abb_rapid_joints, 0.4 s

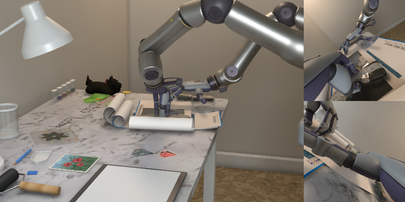R joints -28 75 84 -3 -29 -17, 641 167 725, 33 29 -90, 69 58 44, 99, tips 134 1 35, 29 116 137, 5 117 138, -21 151 116. L joints 25 46 77 34 49 -102, 540 363 762, 2 -11 -99, -59 80 -10, 26, tips 16 -27 137, 24 -69 138, 6 -70 138, -13 -64 134. Camera -645 1591 1284, 69 -68 -26, -70 -71 0
T_ROB_R: MoveAbsJ [-27.9,74.8,83.6,-3.5,-29.5,-17.3], vmax, fine, tool0;
T_ROB_R: g_MoveTo 98.9;
T_ROB_R: Set_thumb [134.1,1.0,34.8];
T_ROB_R: Set_index [28.5,116.0,136.9];
T_ROB_R: Set_middle [5.5,116.8,138.0];
T_ROB_R: Set_ring [-21.2,150.7,116.2];
T_ROB_L: MoveAbsJ [24.7,45.9,76.9,33.7,48.6,-102.2], vmax, fine, tool0;
T_ROB_L: g_MoveTo 25.6;
T_ROB_L: Set_thumb [16.4,-27.4,137.4];
T_ROB_L: Set_index [24.0,-69.2,138.5];
T_ROB_L: Set_middle [5.5,-69.9,138.1];
T_ROB_L: Set_ring [-12.9,-64.2,134.0];

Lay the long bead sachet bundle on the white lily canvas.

T_ROB_R: MoveAbsJ [-27.9,75.2,83.0,-2.8,-27.8,-17.7], vmax, fine, tool0;
T_ROB_R: g_MoveTo 82.9;
T_ROB_R: Set_index [28.2,115.2,137.3];
T_ROB_R: Set_middle [5.5,104.1,138.9];
T_ROB_R: Set_ring [-20.9,150.5,116.3];
T_ROB_L: MoveAbsJ [24.7,46.0,76.9,33.8,48.6,-102.3], vmax, fine, tool0;
T_ROB_L: g_MoveTo 54.5;
T_ROB_L: Set_thumb [16.4,-14.8,136.6];
T_ROB_L: Set_index [25.3,-88.2,137.7];
T_ROB_L: Set_middle [5.5,-87.7,137.2];
T_ROB_L: Set_ring [-15.3,-87.0,133.4];
